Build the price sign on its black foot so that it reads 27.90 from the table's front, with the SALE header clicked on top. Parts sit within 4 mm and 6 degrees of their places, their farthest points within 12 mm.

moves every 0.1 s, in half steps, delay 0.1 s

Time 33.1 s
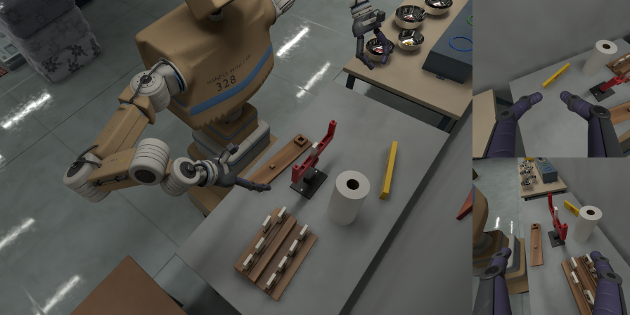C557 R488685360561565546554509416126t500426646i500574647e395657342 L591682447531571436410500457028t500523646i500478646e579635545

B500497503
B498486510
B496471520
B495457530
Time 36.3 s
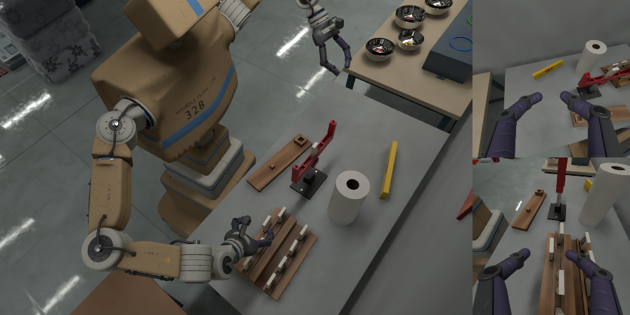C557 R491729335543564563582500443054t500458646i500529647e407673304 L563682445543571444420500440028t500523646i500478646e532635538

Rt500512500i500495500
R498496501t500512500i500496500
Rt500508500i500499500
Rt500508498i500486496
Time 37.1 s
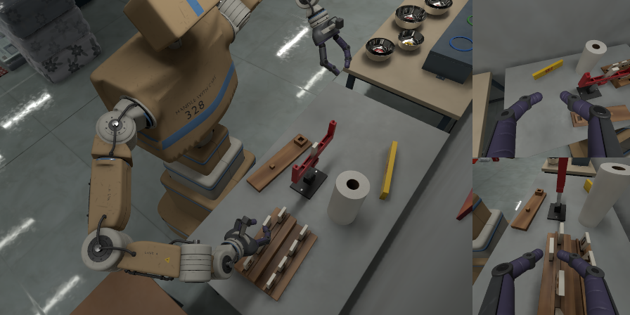C557 R491729335544564563582499443017t500481645i500514644e407673304 L563682445543571444420500440028t500523646i500478646e532635538

Ri500512504
hold
hold
R502508506
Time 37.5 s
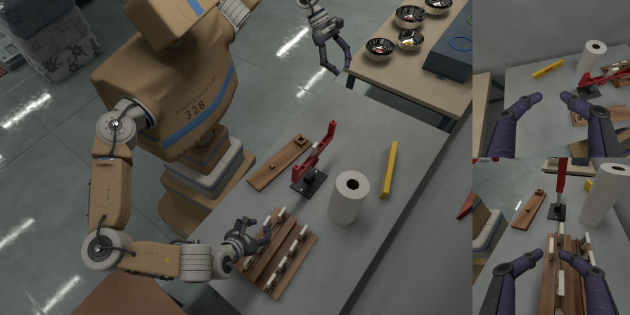C557 R491729335544564563582500443025t500478646i500520646e407673304 L563682445543571444420500440028t500523646i500478646e532635538

R507520514e516508501
R511530519e517510503
R513532523498500501500t500504500i500497500
R513532523t500505500i500495500
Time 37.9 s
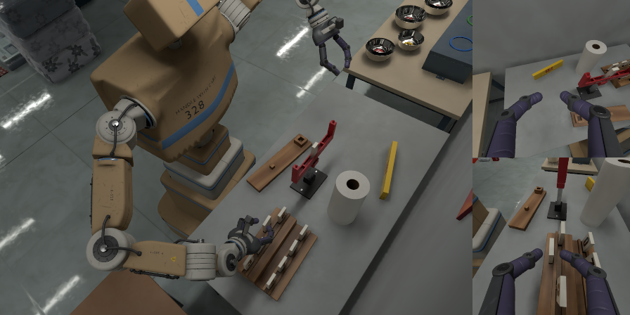C557 R494734338543564563583500444027t500478646i500521646e409675304 L563682445543571444420500440028t500523646i500478646e532635538

R511526519t500505500
R507520514t500505500i500495500
R505514511t500505500i500495500
R502506506t500505500i500495500
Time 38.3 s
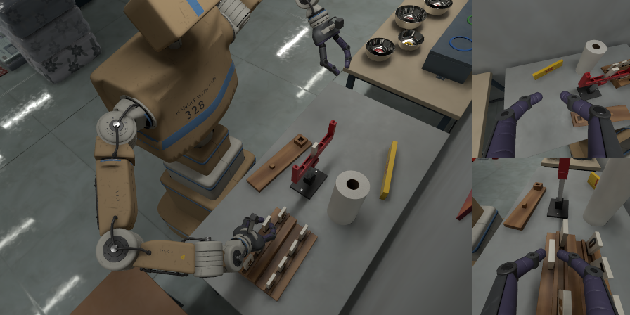C557 R496739341543565563583500444015t500484646i500516647e412678305 L563682445543571444420500440028t500523646i500478646e532635538

Rt500505500i500495500
Rt500505500i500495500
Rt500503500i500498500
R498496501t500510495i500485493
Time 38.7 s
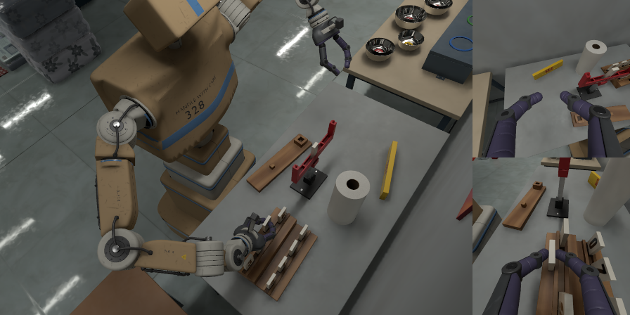C557 R496740342543565563583500444007t500489647i500512647e413679306 L563682445543571444420500440028t500523646i500478646e532635538

R498482501t500522487i500467480
R498464501t500532478i500455465
R498450501t500530479
R498446501t500530480
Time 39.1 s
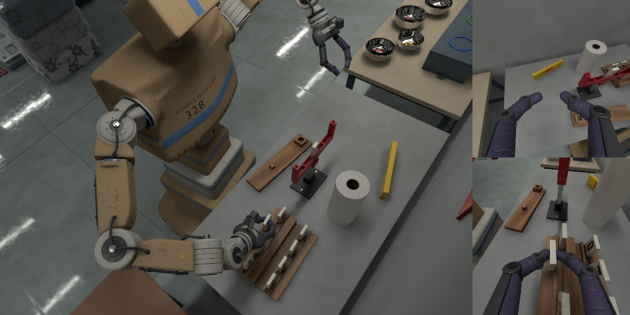C557 R496736342543565563582500443002t500492645i500511646e412677305 L563682445543571444420500440028t500523646i500478646e532635538

R499438503
R501432504500502500500t500529481
R504418509
R507404514502502499500
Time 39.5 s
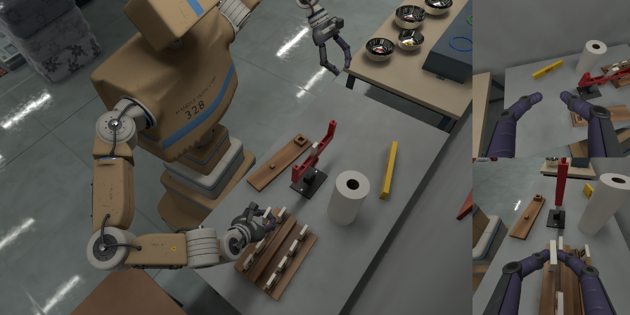C557 R497722342544565562582500443002t500492645i500511646e411673304 L563682445543571444420500440028t500523646i500478646e532635538

R516396523502504499500
R524398532499504498500e530460498
R532404543499504498500e544458501
R540410550
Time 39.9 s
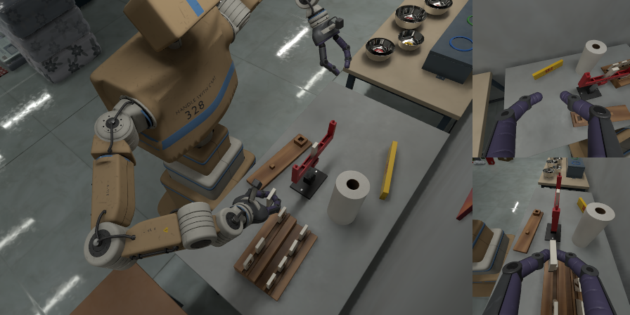C557 R501701347546565560580499440002t500492645i500511646e414665303 L563682445543571444420500440028t500523646i500478646e532635538

R545422559502504499500
R553430566
R556442571499504498500
R560452575499504498500
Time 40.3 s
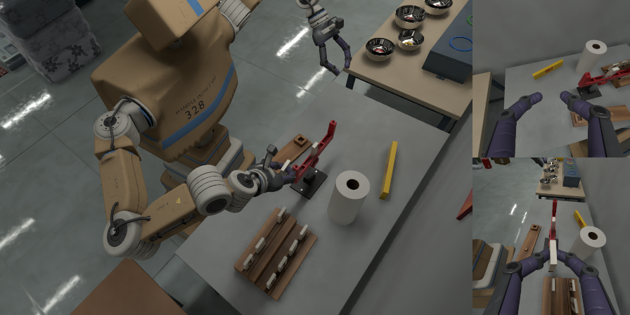C557 R512685360548565560579499438002t500492645i500511646e426658306 L563682445543571444420500440028t500523646i500478646e532634538

R563462580501504497500
R564472582501504497500
R564482582499506498500e581492558
R566492581499506498500e584502566
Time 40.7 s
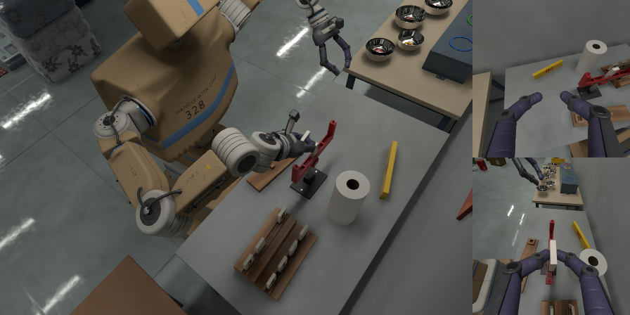C557 R527678377550565558577498436002t500492645i500511646e444653314 L563682445543571444420500439028t500523646i500478646e532634538

R567504583
R565516579501504497500
R556528571501506497500
R549540561501506497500
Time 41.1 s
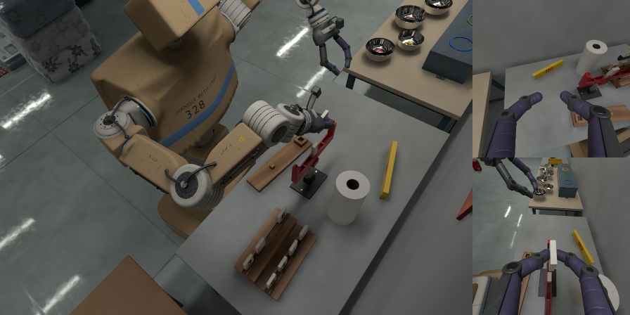C557 R542680395552565556575498434002t500492645i500511646e460652329 L563682445543571444420500439028t500523646i500478646e532634538

R533544540i500455465
R516538520499502498500e513534523
R503524505499502498500e508528512
hold
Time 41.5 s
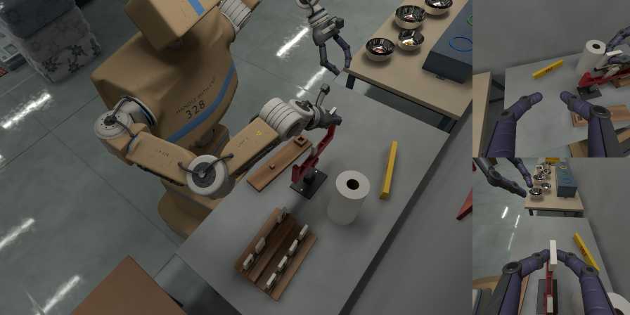C557 R548689403553565555574497432002t500492645i500511646e466657337 L563682445543571444420500440028t500523646i500478646e532634538

hold
hold
R497498499
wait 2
R496498498
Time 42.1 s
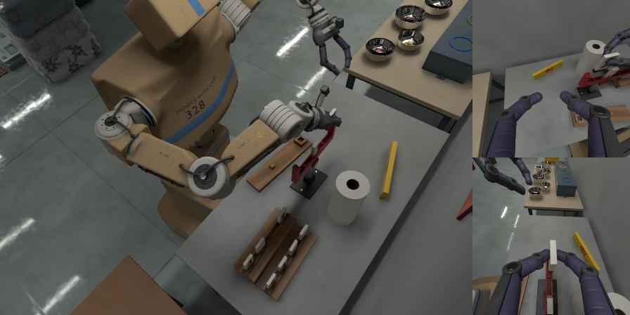C557 R548690403553565555573497432002t500492645i500511646e467659338 L563682445543571444420500440028t500523646i500478646e532635538

hold
hold
hold
R496516501499502498500e499524503
R497536502t500528482e499546506
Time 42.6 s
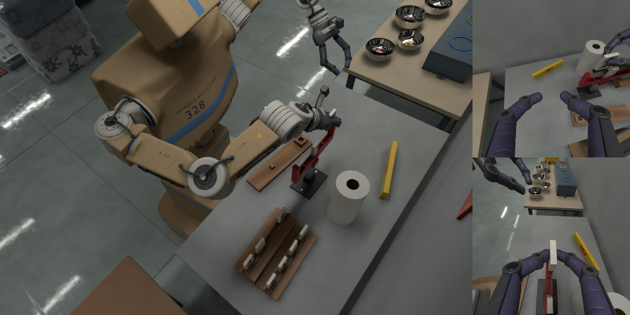C557 R548690402554565554573496432002t500492645i500511646e467659338 L563682445543571444420500440028t500523646i500478646e532635538

R497546502e498554508
R497546502e500548510
R498540501
R498532501
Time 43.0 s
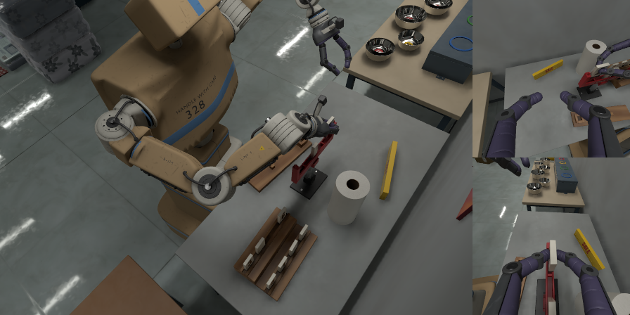C557 R548700403554565554573496432002t500492645i500511646e466669339 L563682445543571444420500440028t500523646i500478646e532634538

R498522501
R498516501
R497516499
R497518499
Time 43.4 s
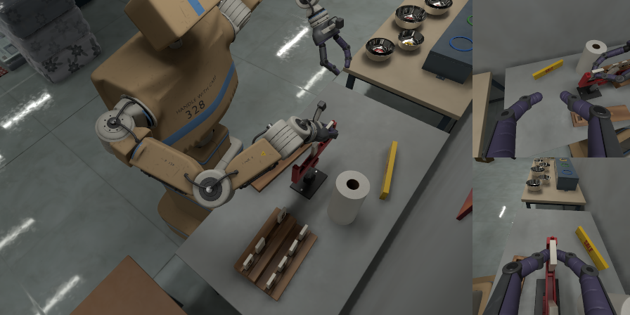C557 R549706403554565554573496432002t500492645i500511646e466673339 L563682445543571444420500440028t500523646i500478646e532634538

R497520499
R496520498
R496512498
hold
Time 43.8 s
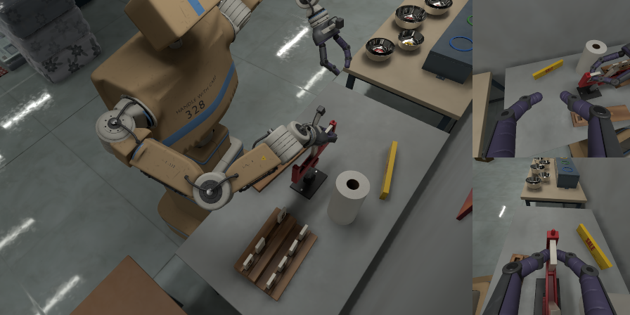C557 R549710403554564554573496432002t500492645i500511646e465676339 L563682445543571444420500440028t500523646i500478646e532634538

hold
Rt500515492i500473485
R497496499t500499500i500499500
Rt500498500i500502500
R497494499t500497500i500504500
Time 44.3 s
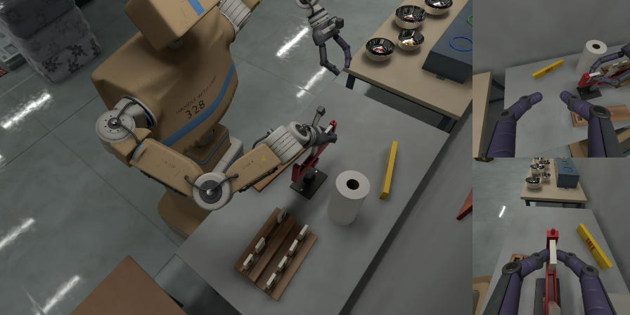C557 R549710403554565554573496432004t500491645i500511646e465677339 L563682445543571444420500440028t500523646i500478646e532634538

R496492501t500490500i500510500
R494490499t500488500i500510500
R492480496t500491500i500507500
R490468492t500496501i500502500
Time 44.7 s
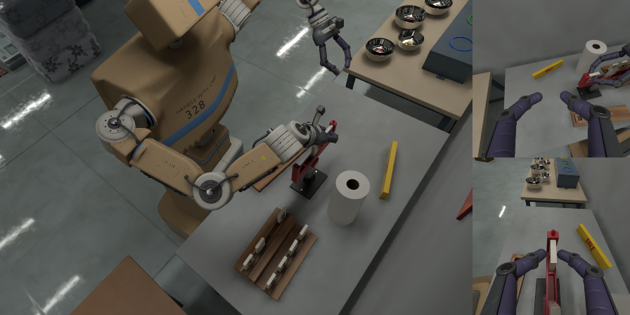C557 R549709403554565554573496432021t500482645i500519646e465676339 L563682445543571444420500440028t500523646i500478646e532634538

R483458485
R475456478
R473462475
R474470477
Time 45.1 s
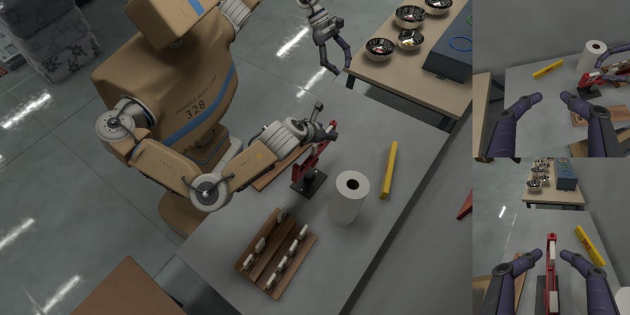C557 R546702400554565554573496431028t500478646i500522646e464673336 L563682445543571444420500440028t500523646i500478646e532634538

R484484487500500500500
R493494497
R497498499
hold
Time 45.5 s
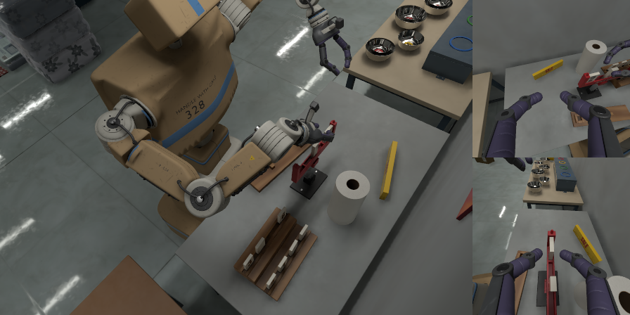C557 R542699397555564554573496431027t500478646i500522646e462672333 L563682445543571444420500440028t500523646i500478646e532634538

hold
hold
hold
hold
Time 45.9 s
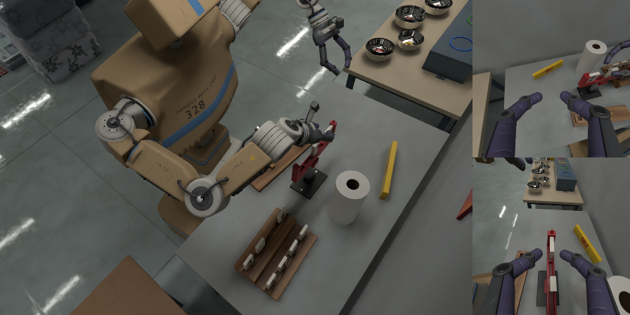C557 R543699397555564554573496431027t500478646i500522646e462672333 L563682445543571444420500440028t500523646i500478646e532634538

hold
hold
hold
R507484485
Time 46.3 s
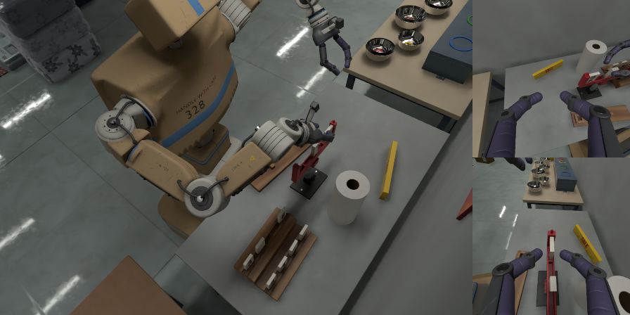C557 R543699397555564554573496431027t500478646i500522646e462672333 L563682445543571444420500440028t500523646i500478646e532634538

R516474470
R519474443500498500500
R516484421499496503500
R503496403499496503500
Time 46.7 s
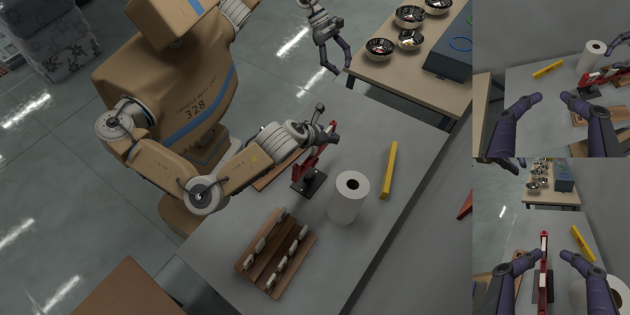C557 R546695391554565554573496432027t500478646i500521646e462668332 L563682445543571444420500440028t500523646i500478646e532634538

R491510399498496501500
R483522398498496501500e473488468
R476530402499496503500e472480466
R470534404499496503500
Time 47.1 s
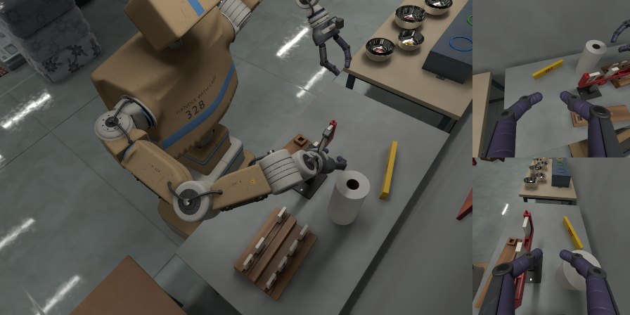C557 R545697370551566555575497434027t500478646i500521646e458664326 L563682445543571444420500440028t500523646i500478646e532634538

R469536407497496502500
R465542410498496504500
R463544411499496503500e485486489
R459546416498496501500
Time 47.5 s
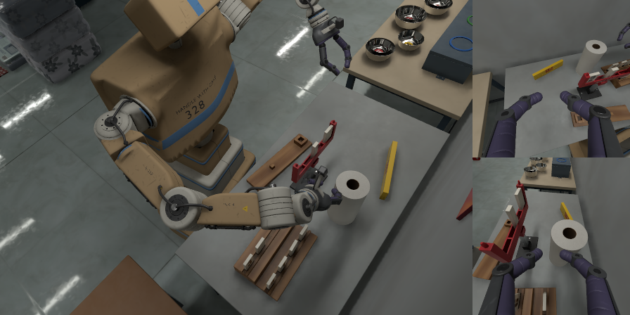C557 R539706349548567556578498437027t500478646i500521646e452662321 L563682445543571444420500440028t500523646i500478646e532635538

R457548418497496502500
R454552420498496504500e510492508
R452554424e507502507
R445556428498496501500e503514505
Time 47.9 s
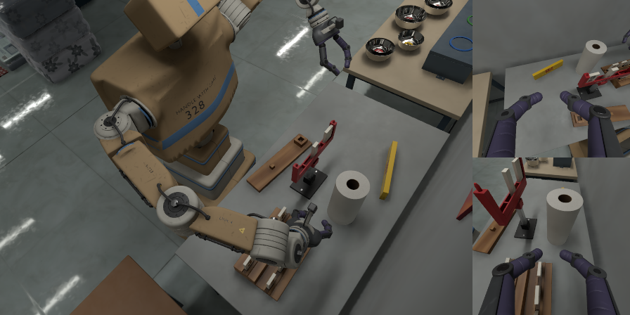C557 R530717331545569557579499439027t500478646i500521646e451660319 L563682445543571444420500440028t500523646i500478646e532635538

R441560439497496502500
R438560456498496504500
R440556476499496503500
R449544494
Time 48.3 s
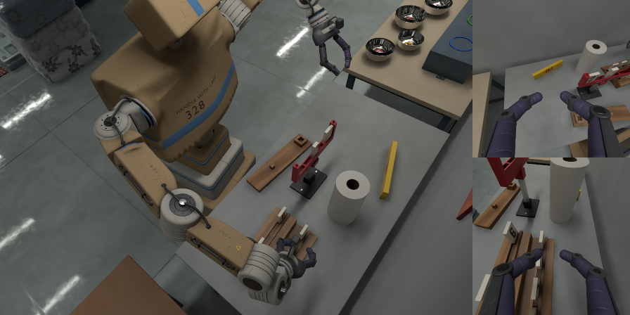C557 R519730318542570558581500442027t500478646i500521646e449664318 L563682445543571444420500440028t500523646i500478646e532635538

R465524509498498501500
R479510512
hold
hold
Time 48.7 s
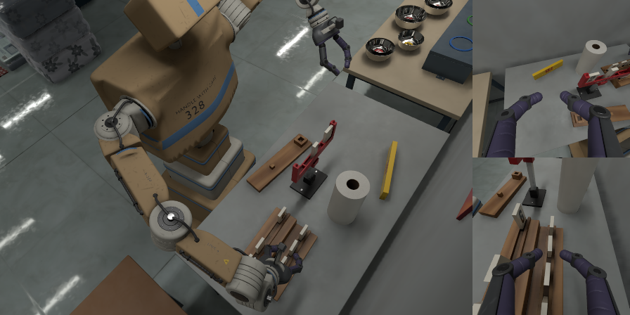C557 R511737317541570558582500443027t500478646i500521646e443668314 L563682445543571444420500440028t500523646i500478646e532635538

hold
hold
R498496504
R497494507
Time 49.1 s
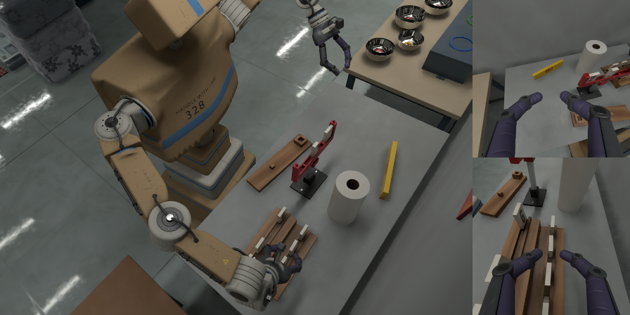C557 R511737317540571558582500443027t500478646i500521646e443668314 L563682445543571444420500440028t500523646i500478646e532635538

hold
hold
hold
R502510510
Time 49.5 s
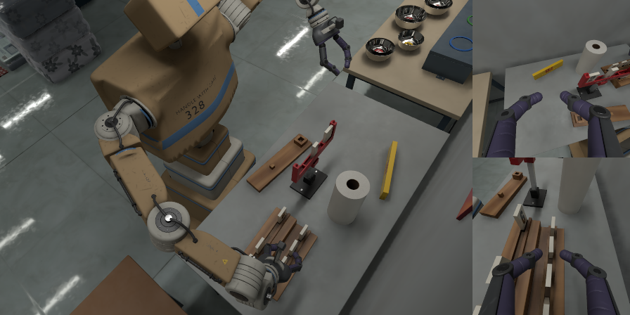C557 R511737318540571558582500443027t500478646i500521646e442668314 L563682445543571444420500440028t500523646i500478646e532635538

R507524517
R508532522
R509532523500500500500t500506500i500496500
R510530522
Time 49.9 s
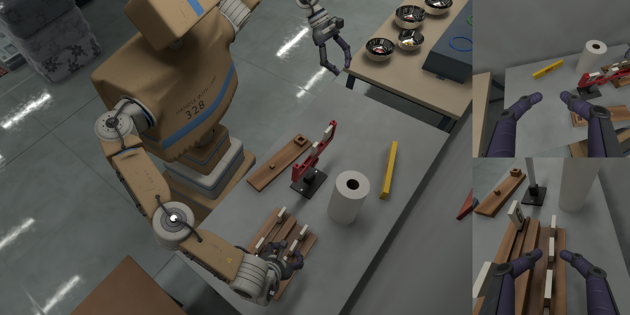C557 R513742321540571558582500443027t500478646i500521646e444671315 L563682445543571444420500440028t500523646i500478646e532635538

R508524519t500506500i500496500
R505518514500500500500t500506500i500495500
R502512510t500505500
Rt500506500i500495500
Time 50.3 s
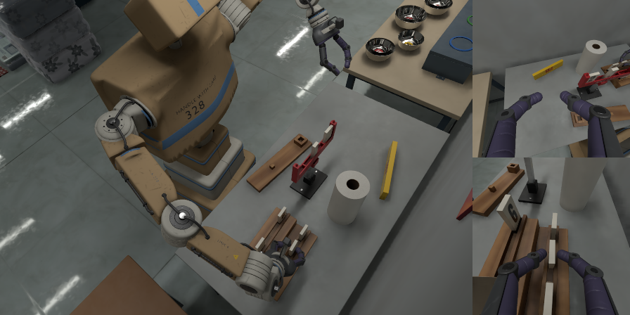C557 R515748324540571559582501443014t500486646i500516646e447674318 L563682445543571444420500440028t500523646i500478646e532635538

Rt500506500i500495500
Rt500505500i500495500
Rt500506497i500492497
R497494502t500518490i500473486
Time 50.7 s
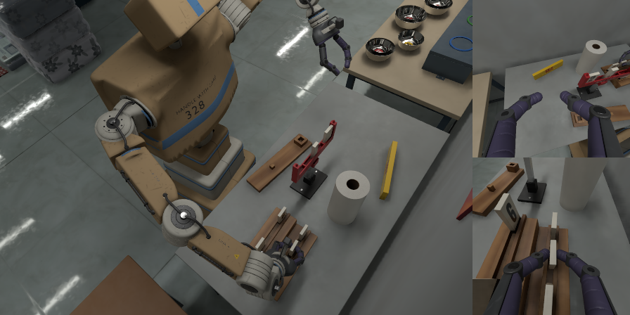C557 R515748325540571559582500443006t500491647i500513647e447675319 L563682445543571444420500440028t500523646i500478646e532635538

R497478502t500528481i500459471
R497460502t500531479i500456466
R495450503i500455466
R495444503
